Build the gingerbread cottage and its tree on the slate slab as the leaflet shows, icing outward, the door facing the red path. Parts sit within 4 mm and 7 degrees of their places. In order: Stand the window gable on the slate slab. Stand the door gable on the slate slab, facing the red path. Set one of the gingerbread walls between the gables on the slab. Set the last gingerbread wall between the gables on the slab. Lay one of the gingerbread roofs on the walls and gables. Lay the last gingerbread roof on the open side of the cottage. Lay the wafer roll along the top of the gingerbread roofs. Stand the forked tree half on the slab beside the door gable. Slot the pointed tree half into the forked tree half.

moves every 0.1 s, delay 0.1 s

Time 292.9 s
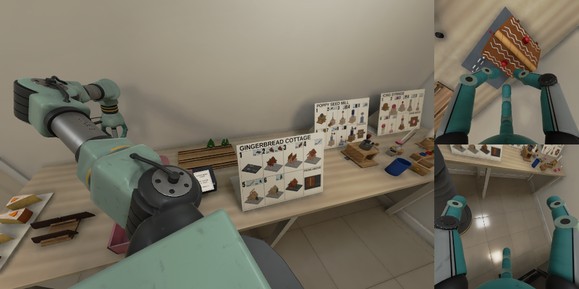C540 R598548166529565570592500462142t500418647i571541647m429541647e523535094 L382610389477597490403477504028t500522646i519489647m481489647e408535328 E562540

L522504510491519510500
L522503509491520509500
L522504506490519509500
L523504505490519509500
L523504502489519509500
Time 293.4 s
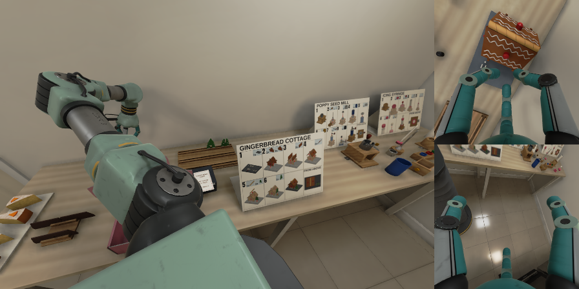C540 R598548166529565570592500462142t500418647i571541647m429541647e523535094 L390613392460590486413467535028t500522646i519489647m481489647e414534335 E562540

L523503500489519508500
L523504497488518508500
L524504495488518508500
L524505494487518508500
L526505493487517507500
